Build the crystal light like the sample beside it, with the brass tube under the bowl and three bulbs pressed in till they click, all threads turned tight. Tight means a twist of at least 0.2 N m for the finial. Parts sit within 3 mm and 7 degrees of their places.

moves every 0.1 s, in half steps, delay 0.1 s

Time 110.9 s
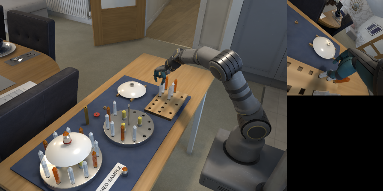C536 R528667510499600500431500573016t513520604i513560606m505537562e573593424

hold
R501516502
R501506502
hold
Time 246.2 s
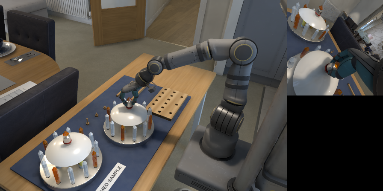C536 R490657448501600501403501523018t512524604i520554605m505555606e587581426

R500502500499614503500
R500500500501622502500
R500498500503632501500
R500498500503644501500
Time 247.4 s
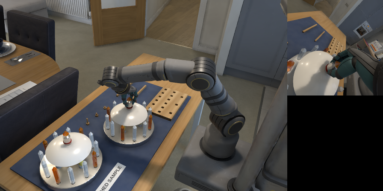C536 R490657449500600500579500562017t513523604i520553605m505554606e544595407

R499498498499572498500
hold
Rt500515495
hold
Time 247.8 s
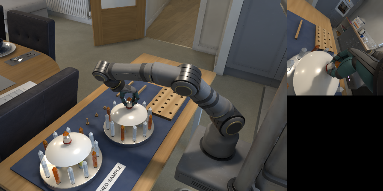C536 R490657449501600500594499534017t513524604i520553605m505554606e538601409

hold
R500500500500500500500
hold
hold
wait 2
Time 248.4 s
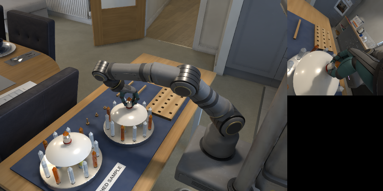C536 R490657449501600501594499533017t513524604i520553605m505554606e538601409

R500498500498492501500t500508498i499495499m500495498
R500498500499478503500t501500500i500499500m500499500
R499498498499440503500t500499500i500501500m500501500
R500498500499402503500t500498500i500501500m500501500
R500498500500370500500t499498500i500502500m500502500
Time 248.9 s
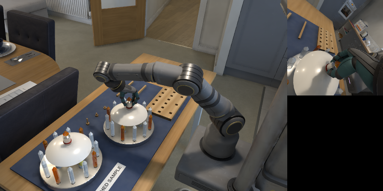C536 R490657449500600500588500547021t513522604i521555606m505556606e540599408

R500498500500354500500t499497500i500502500m500503500
R500498500500348500500t499496500i499505499m500506499
R502500499500348500500t500497500
R501500497500348500500m500502500
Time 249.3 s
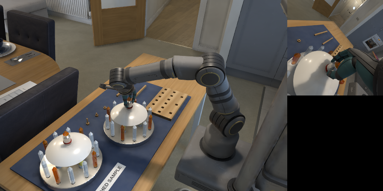C536 R490657449500600499523501597030t513518604i520560605m505561605e560586408

R501500497500348500500i500501500
R501500497500348500500
R501500497500350500500
R502498499501358502500e584494551
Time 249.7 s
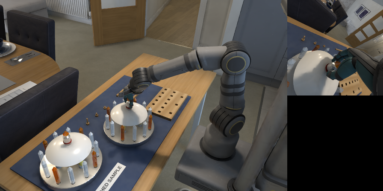C536 R490657448501600499445502584031t513518604i520561605m505561606e578581417

R501496502501368504500e563502559
R499496503501372504500e550510581
R500496504501374504500
R498500505501370502500
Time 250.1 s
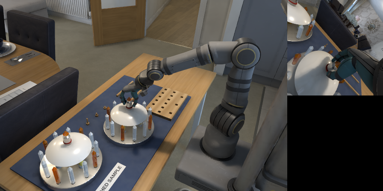C536 R490656448500600500404500528031t513518604i520561605m505561606e588582428

R500504506500362500500
R500510504500354500500
R500514504500350500500
R499512503500348500500
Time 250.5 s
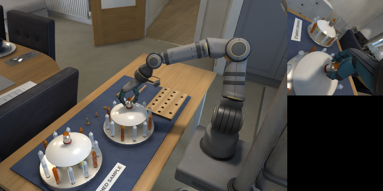C536 R490655448500600500406500465031t513518604i520561605m505561606e590590449

R499510503500348500500
R499508503500348500500
R501506502499350498500
R501504502499350498500
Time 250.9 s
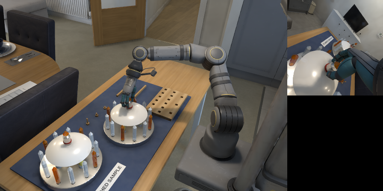C536 R490657449500600500470500405031t513518604i520561605m505561606e573613470

R501502502499350498500
R500500500499362498500e375530454
R500498500499402498500
hold
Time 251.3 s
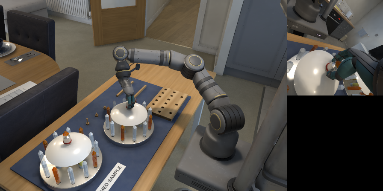C536 R490658449501600500542499409031t513518604i520561605m505561606e553620465

hold
hold
hold
hold
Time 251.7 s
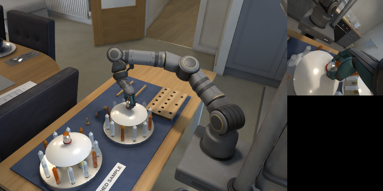C536 R490657449501600500550499414031t513518604i520561605m505561606e551620464

R502498499501504502500t500503500i500497500m501495499
R502498499501508502500t500504500i500496500m501494499
R502498499500512500500i500496500
R501498502500520500500t500503500i500496500m500495500
R500498500500554500500t500499500i500496500m500496500
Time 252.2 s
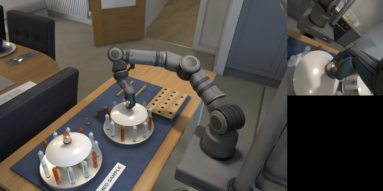C536 R490657449500600500548500412024t513520604i520558605m506556605e552619464

R500498500500594500500i500496500m500501500
R503498501500626500500i500496500e617450526
R503498501498642501500t500504500i500499500m499497499
R500498500498650501500t501511498i499496499m499492498
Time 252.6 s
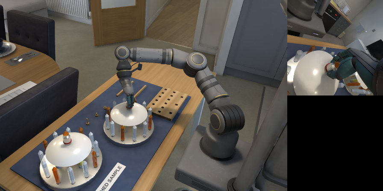C536 R490657449500600501502501400023t513520604i520554605m506557605e567613468

R500498500498652501500t501517496i498493498m499490497
R500498500498652501500t502517495i498492497m500491497
R500498500499652503500t502517495i499491497m500490496
R500496500499652503500
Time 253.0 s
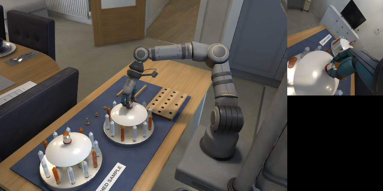C536 R490657448501600501430501429019t512523604i520554605m505554605e585598460

R500496500501650502500
R500498500501640502500t502517495
R501502502500630500500e479436324
R501508502498622501500
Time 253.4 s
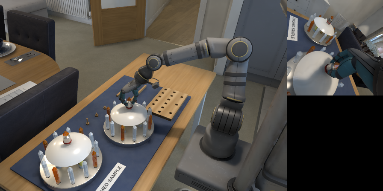C536 R490656448500600501400500499018t512523604i521553605m506556606e588582431

R501508502498616501500m499487495
R501506502500614500500
R501506502500620500500
R501504502502632499500
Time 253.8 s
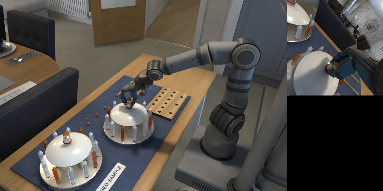C536 R490656448501600499414501551018t513524604i521553605m505556606e585580421

R501504502503644501500
R501504502504650500500
R501504502504652500500e378534440
R503504501504652499500
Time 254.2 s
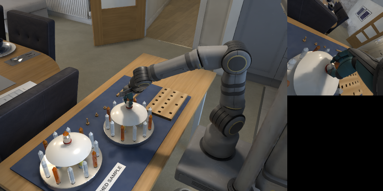C536 R490656449500600499479501598018t513524604i521553605m505555606e568582412

R502504499501650497500
R502504499501650497500
R501504497499650498500
R501504497499650498500
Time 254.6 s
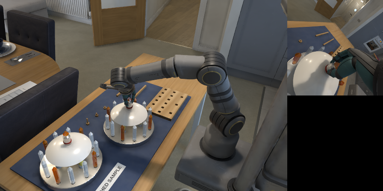C536 R490656449499600500548500588018t513523604i521552605m505555606e553589407

R500504496499618498500
R500504496499574498500
hold
hold
